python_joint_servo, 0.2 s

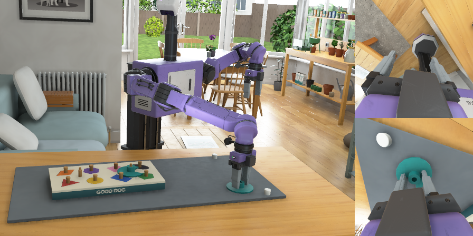R joints 93 24 65 40 -42 -93 47, 673 -290 32, 0 0 -100, -11 -99 0, 42. L joints 168 72 36 131 -23 -116 89, 350 280 228, 0 0 -100, 0 -100 0, 94. Torso joints 804. Base. Camera 1431 -1552 658, -62 74 -26, 75 66 5
right.servo_j([1.630, 0.416, 1.139, 0.696, -0.731, -1.621, 0.821])
right.gripper.move(0.042)
left.servo_j([2.932, 1.260, 0.620, 2.290, -0.402, -2.030, 1.547])
left.gripper.move(0.094)
torso.move(0.804)
base.move(0.000, 0.000, 0.000)

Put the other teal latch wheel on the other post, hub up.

right.servo_j([1.630, 0.416, 1.140, 0.696, -0.731, -1.620, 0.817])
